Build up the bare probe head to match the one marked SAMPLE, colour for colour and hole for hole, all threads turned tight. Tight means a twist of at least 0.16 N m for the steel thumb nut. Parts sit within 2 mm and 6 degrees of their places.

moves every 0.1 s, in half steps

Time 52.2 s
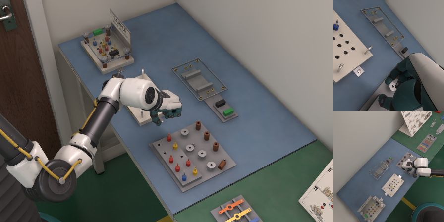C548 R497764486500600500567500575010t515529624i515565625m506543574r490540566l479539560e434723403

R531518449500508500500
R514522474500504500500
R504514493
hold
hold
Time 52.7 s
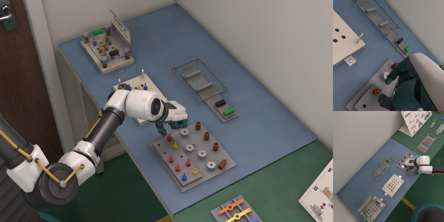C548 R502768480500600500569500572010t515529624i515565625m506543574r490540566l479539560e437719397

R498498500
R498502500
R498518500
R499534502
R499542504
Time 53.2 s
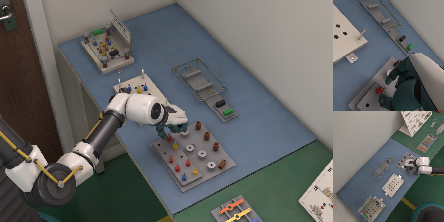C548 R502773479500600500569500572010t515529624i515565625m506543574r490540566l479539560e435721399

R499538504500500498500
R497524503
hold
R498498500
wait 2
Rt500504500i500496500
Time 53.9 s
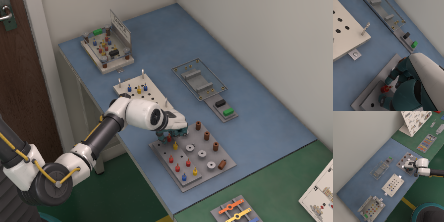C548 R502777480500600500569500572010t515529624i515565625m506543574r490540566l479539560e432723402

hold
hold
Rt500503500i500496500
Rt500503500i500496500
Rt500503500i500496500
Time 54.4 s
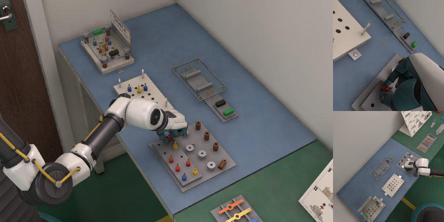C548 R502777480500600500569500572003t515534624i516560626m506543574r490540566l479539560e432723401

Rt500503500i500501500
Rt500502499i500497499
Rt500506498i501492497m500500498r500501498l500500498
Rt501509497i502487496m500500497r500500497
R498486500i502489496m500500497l501500497
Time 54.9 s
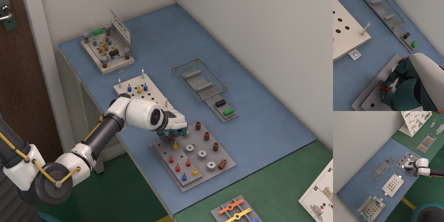C548 R502777480500600500569500572001t515535624i516558625m506543572r490540564l479540558e432723401

R498468500t501510497m500500497r500500497
R495444505m500500497r500500497l501500498
R493422516m500500497l500500498
R483428539i501491497m500500497r500500497l500500498
R472454572
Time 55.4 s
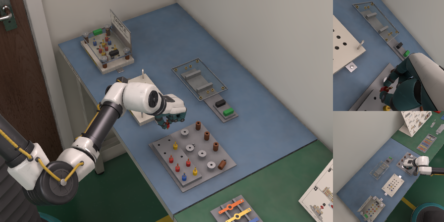C548 R500764484501600500569500572001t515535624i516558625m506544568r490540560l479540555e436720400

R459484598m500500497r500501497l500501498
R456494609
R457498607
R459498604t502510497m500500497r500501498l500501498
R459498604
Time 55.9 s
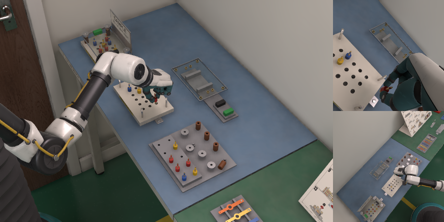C548 R491763507500600500569500572001t515535624i516558625m506544565r490541557l479541553e424732430

R457496605
R457496605m500501499r499502499
R457496605
R460510594
R468532573
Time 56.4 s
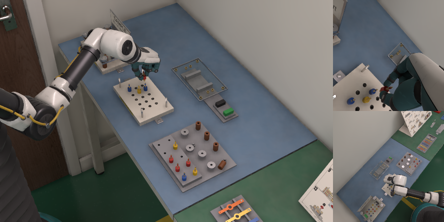C548 R481765535500600499569500572001t515535624i516558625m506545563r490543556l478541551e413729456

R478548546
R489550521
R495536505
hold
hold
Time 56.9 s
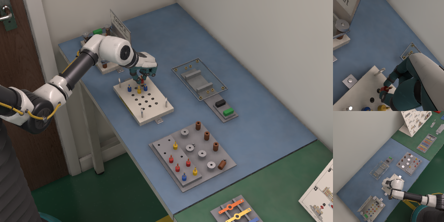C548 R479774539500600500569500572001t515535624i516558625m506545563r490543556l478541551e411728460

hold
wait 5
R498498500
R498502500
R499506502
R498510500
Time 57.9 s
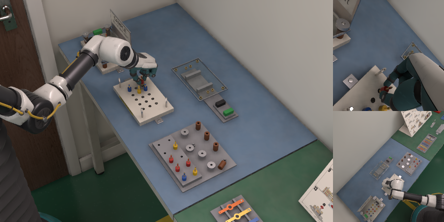C548 R479775539500600500569500572001t515535624i516558625m506545563r490543556l478541551e411728460

R498510500
R498508499
R498508499
R498508499
hold
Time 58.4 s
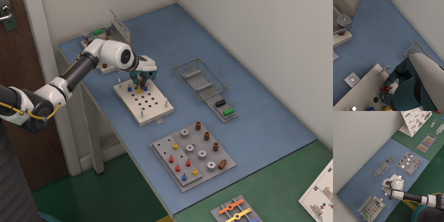C548 R479778539500600500569500572001t515535624i516558625m506545563r490543556l478541551e411728460

R498498500
hold
hold
Rt501506498i501494498
Rt500501500i500499500
Rt500498500i500502500
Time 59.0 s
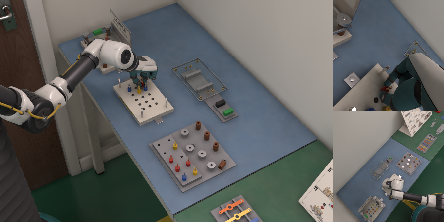C548 R479778539500600500569500572003t515534624i516559625m506545563r490543556l478541551e411728461

Rt500496500i500504500
hold
hold
Rt500498500i499502500m500499505r500498504l500499502
Ri499502500m500499504r500499504l501498505
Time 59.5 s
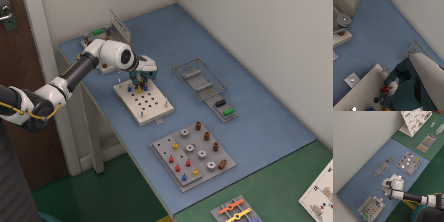C548 R479778539500600500569500572008t515530624i515563625m506544565r490542557l478541552e411728461

R498490499i499502500m500499508r500498507l500499504
R498470499m500500505
R499448494r500500504l500500502
R504426483500502500500m500500502r500500502
R511428458m500500502r500500502
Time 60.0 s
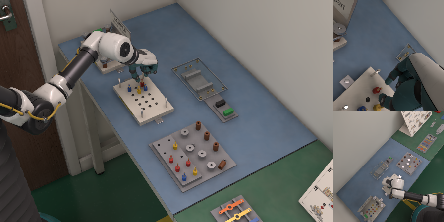C548 R479768537500600500570500572009t515530624i515565625m507543571r490541564l478540557e411728460

R520452427500504500500t500499500m500500502r500500502l501500502
R528480401500506500500m500500502r500500502
R531494390500506500500m500500502
R533496387500506500500l500500501
R531498390500508500500l500499501
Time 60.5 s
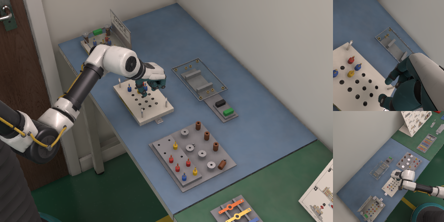C548 R487764513501600500573499568010t515529624i515565625m507543574r490541566l479540559e417733440

R530496392500508500500
R530496392498508500500
R532496392498508500500
R533498389500508500500
R533498389500508500500
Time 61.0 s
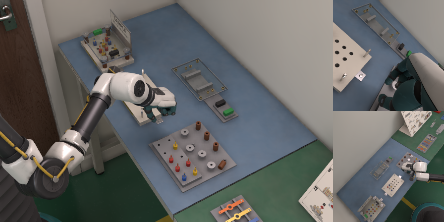C548 R495764487501600500578500563010t515529624i515565625m507543574r490541566l478539559e428728409

R531496390500506500500
R530496392500506500500
R529498397500506500500
R525504414500506500500
R517516442
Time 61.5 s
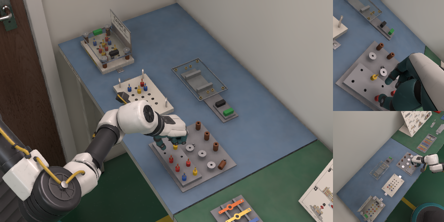C548 R502765462501600500581499559010t515529624i515565625m507543574r490541566l478539559e443700379

R509524469
R504516489
hold
hold
hold
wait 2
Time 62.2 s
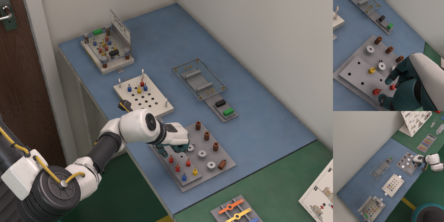C548 R503768459501600500581499559010t515529624i515565625m507543574r490541566l478539559e443698377

R499498502
hold
hold
R500518502
R501536504
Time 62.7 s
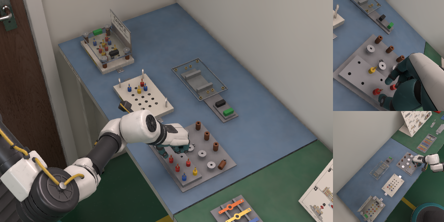C548 R503769460501600500581499559010t515529624i515565625m507543574r490541566l478539559e442700378

R499546504499500502500
R499538504
R499524502
hold
hold
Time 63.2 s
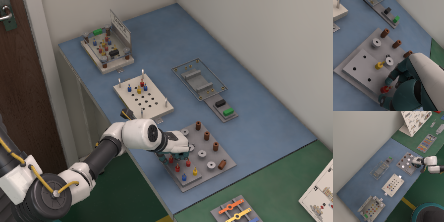C548 R504777460500600500581501559010t515529624i515565625m507543574r490541566l478539559e436710383

hold
Rt500504500i501496500
hold
Ri501496500
Rt500503500i500496500
Rt500503500i500496500
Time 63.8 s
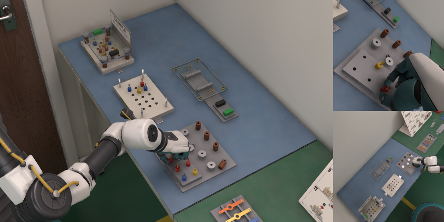C548 R503777460500600500581501559003t515533624i516560625m507543574r490541566l478539559e436710383

Ri500496500
Rt499500500i500499500
Rt500504499i501495498m500500499r500500499l501500499
Rt501509497i502491496m500500497r500500497l501500497
Rt501510497i501490496
R498486500t501511497i501490497m500500497r500500497
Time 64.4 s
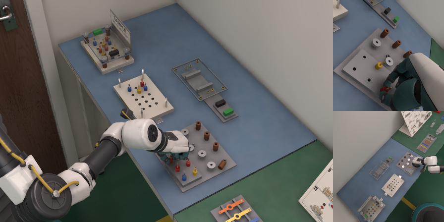C548 R504777460500600500581501559001t515534624i516557625m507543572r490540564l479539557e436710383

R498466500m500500497r500500497l501501497
R494440510t501510497m500500497
R489422525m500500497r500500497
R482430547m500500497r500500497l500500498
R474458574
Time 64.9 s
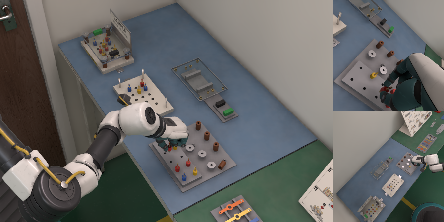C548 R502764464500600500581500559001t515535624i516558625m507544567r490540560l479540554e443701380

R465486595m500500497r500501497l500500498
R458496611500500500500
R459498612
R457498615m500501498r500501499l500501499
R459498614
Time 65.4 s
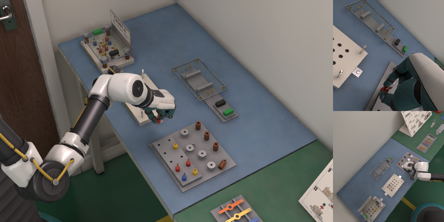C548 R494763486500600500581501559001t515535624i516558625m507544565r490541557l479540552e427729410

R458498617
R457498613r499501499l500501499
R457498613
R458504609501500498500
R464522593
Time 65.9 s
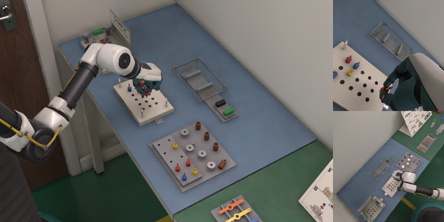C548 R483763517500600500581501559001t515535624i516558625m507545563r490542556l478542551e413734444

R473542568
R484550537
R495544512
R498526499
hold
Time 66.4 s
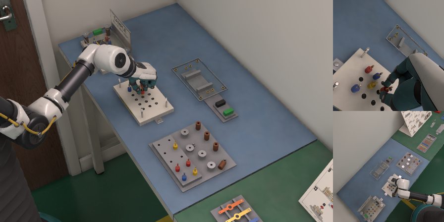C548 R480774526500600500581500559001t515535624i516558625m507545563r490543556l478542551e408733451

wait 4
R498496499
hold
hold
hold
R498500500
R498504500
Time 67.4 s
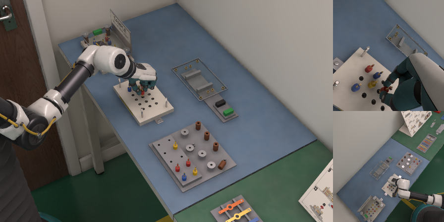C548 R480774526500600500581500559001t515535624i516558625m507545563r490543556l478542551e408733451

R498508500
R498508500
R498510500
R498510500
R498508500
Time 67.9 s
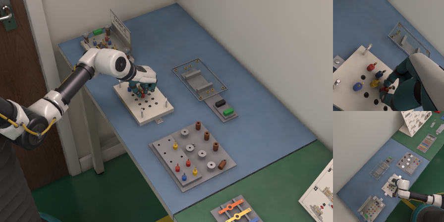C548 R480777526500600500581500559001t515535624i516558625m507545563r490543556l478542551e408733451

R498506499
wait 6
R498500499
hold
hold
Rt501505499i501495499
Rt500499500i500499500
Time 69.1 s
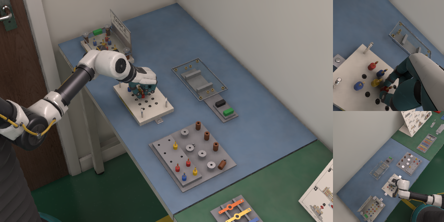C548 R480778526500600500581500559002t515535624i516558626m507545563r490543556l478542551e408733451

Rt500498500i500502500
Rt500496500i500504500
Rt500496500i499504500
R498496500t500498500i499503500
Rt500499500i499503500
hold
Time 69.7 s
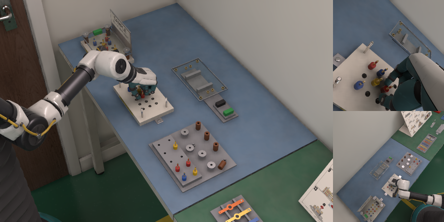C548 R480778526500600500581500559008t515530624i515563625m507545563r490543556l478542551e408733450

hold
hold
R498484500
R498464500
R502440491500498500500i500501500m500498503r500498503l500499501
R510424473500492500500t500499500m500499507r500498506l501498505
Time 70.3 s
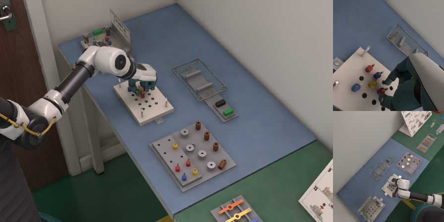C548 R480773526500600500581500559009t515530624i515564625m507544564r490542557l478541551e409733450

R526434446500482500500m499500506r500498506l500498504
R542462418500470500500m499500504r500500503l501499506
R552488397498458500500m500500502r500500502
R552496391500452500500m500500502r500500502l501500504
R552496391500450500500m500501503r500499503l500500502
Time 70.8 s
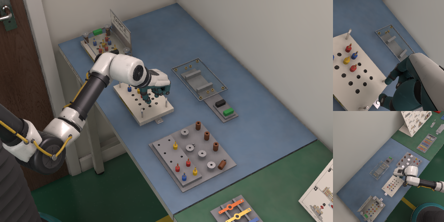C548 R490765506501600500562500578009t515529624i515565626m507543570r490540563l479539558e425731427

R550496392500448502500m500500502r500500502l500500502
R551496393500446502500m500500502r500500502
R551496395500446502500m500500502
R553496395500450502500
R553496395500452502500
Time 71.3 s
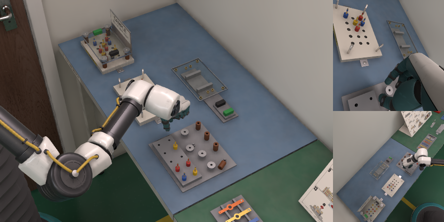C548 R503765480500600500523500597010t515529624i515565626m506543574r490540566l478539560e447709396

R553496393500454500500
R552496397500458500500
R542504416500466502500
R528518444500478502500
R510522473502488501500
